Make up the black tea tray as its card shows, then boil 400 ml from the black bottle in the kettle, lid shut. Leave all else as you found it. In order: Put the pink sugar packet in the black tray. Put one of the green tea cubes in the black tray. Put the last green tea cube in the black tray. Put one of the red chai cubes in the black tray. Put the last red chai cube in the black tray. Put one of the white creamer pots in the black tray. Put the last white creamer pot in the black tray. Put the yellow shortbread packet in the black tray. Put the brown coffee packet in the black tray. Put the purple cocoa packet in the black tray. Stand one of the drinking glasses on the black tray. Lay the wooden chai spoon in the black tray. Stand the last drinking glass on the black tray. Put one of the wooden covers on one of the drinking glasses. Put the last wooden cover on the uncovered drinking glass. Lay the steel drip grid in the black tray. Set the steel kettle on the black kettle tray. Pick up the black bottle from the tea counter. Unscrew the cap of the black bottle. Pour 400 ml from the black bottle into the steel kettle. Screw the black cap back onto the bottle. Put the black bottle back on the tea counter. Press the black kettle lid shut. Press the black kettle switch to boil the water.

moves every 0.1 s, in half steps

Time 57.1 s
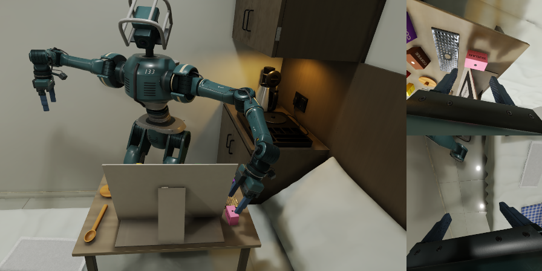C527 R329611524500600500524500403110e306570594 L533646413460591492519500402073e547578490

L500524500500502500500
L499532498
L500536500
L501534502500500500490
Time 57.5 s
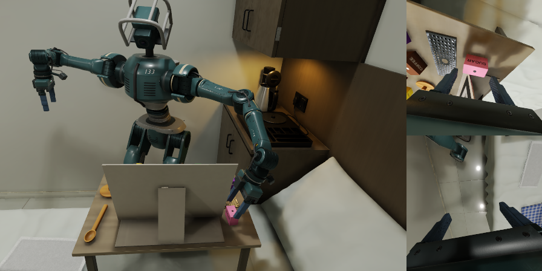C527 R329611524500600500524500403110e306570594 L533652413460591492518500402073e546580489

L500526500
L500518500
hold
L500502500
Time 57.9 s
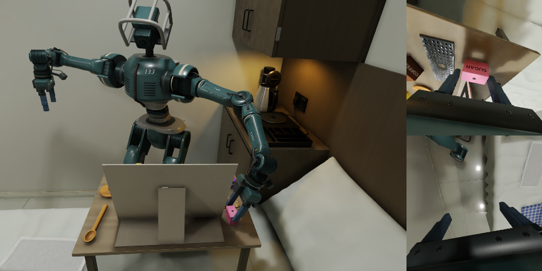C527 R329611524500600500524500403110e306570594 L533656413460591492518500402063e545581488

hold
hold
L500500500500500500491
hold
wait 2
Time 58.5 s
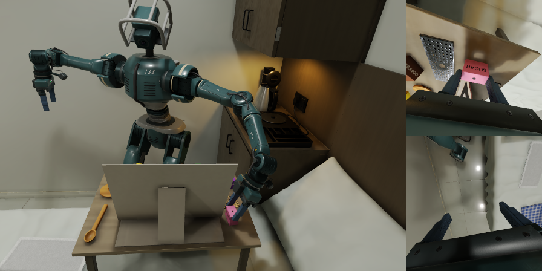C527 R329611524500600500524500403110e306570594 L533656413460591492518500402054e545581488

hold
hold
L500486500
L500466500
L498432501
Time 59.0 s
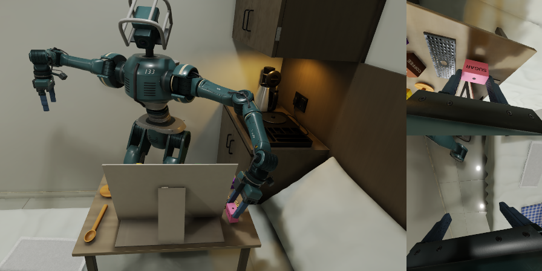C527 R329611524500600500524500403110e306570594 L533651413460591492518500402054e546580489

L497406503
L492390510
L487394520502500499500
L482422527
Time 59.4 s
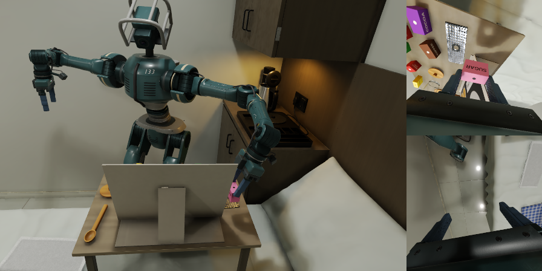C527 R329611524500600500524500403110e306570594 L531629416460591492518500402054e551576495

L480458532
L477486539
L472496544
L466500559
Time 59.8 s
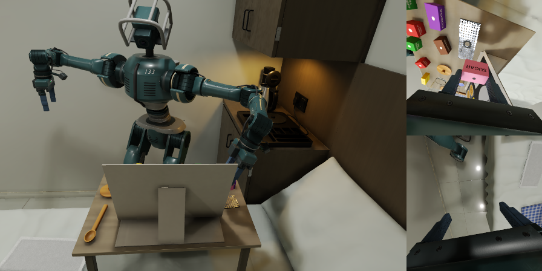C527 R329611524500600500524500403110e306570594 L527626424460592493518500402054e556578503

L460500566
L467500556
L474500542
L471500547
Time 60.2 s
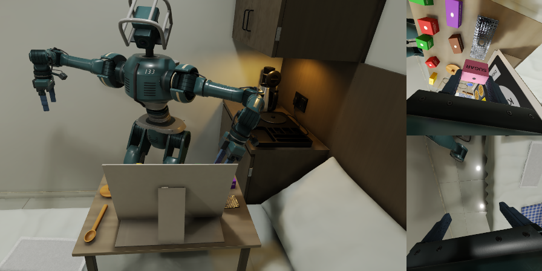C527 R329611524500600500524500403110e306570594 L519626436460592493518500402054e560583512

L464500561
L454498578e513536550
L450498584e511536551
L459498565
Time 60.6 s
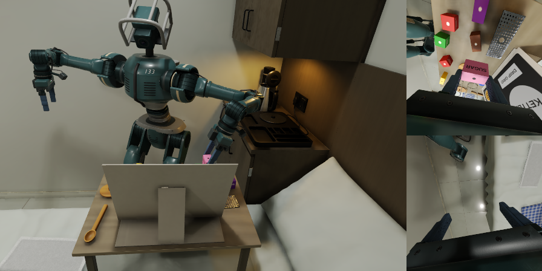C527 R329611524500600500524500403110e306570594 L510626452461592492518500402054e563589522

L476500543
L489500520501500502500
L496500507
L498500501
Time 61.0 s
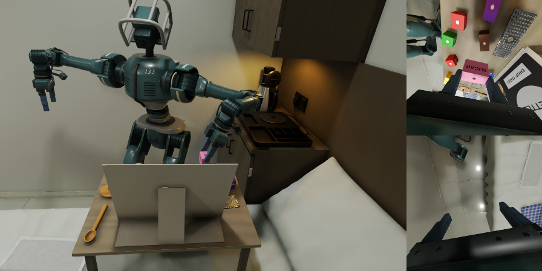C527 R329611524500600500524500403110e306570594 L508626456460591492518500402054e563591526

hold
hold
B500500504
B500500516
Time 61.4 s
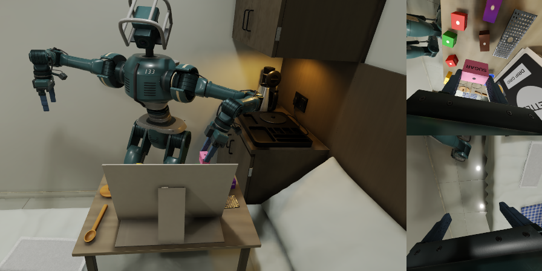C527 R329611523500600500525500403110e306570593 L509626457460591492519500402054e564590526

B500500533
B500500549
B500500561
B500500568
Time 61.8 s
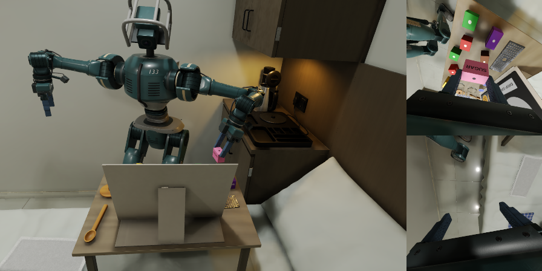C527 R338611507500600500539500408110e305570576 L526626468462591487534500406054e569590542

B500500570
B500500566
L500500500 B500500558
B500500546
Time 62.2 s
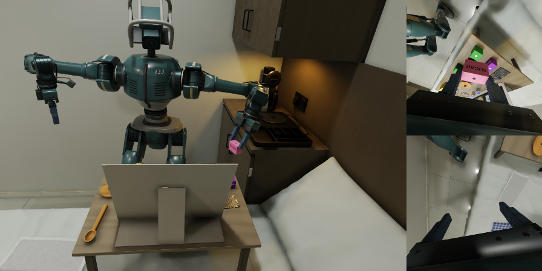C527 R352611490500600500555500417110e307570550 L544626486465591480550500414054e573591568

B500500530
B500500513
hold
hold
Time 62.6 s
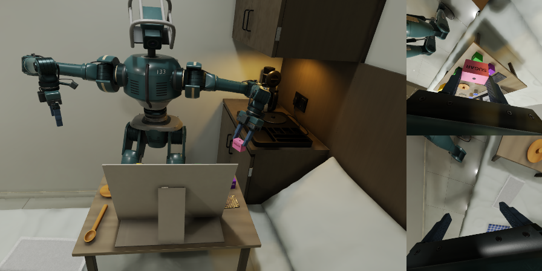C527 R356611487500600500558500419110e309570542 L547626490466591478554500416054e573591575

hold
hold
L512498505500496500500
L526494512500488500500
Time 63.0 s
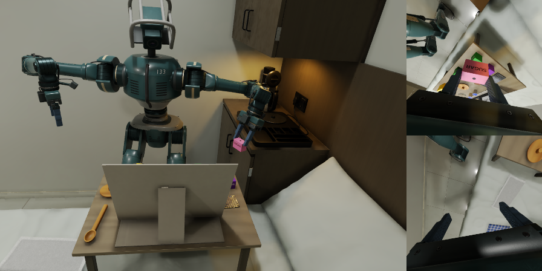C527 R356611487500600500558500419110e308570543 L548625490466591478554500416054e573591575

L552490524500478500500
L575486532500468500500
L596484543500460500500e482528548
L610482548499454498500e479530547
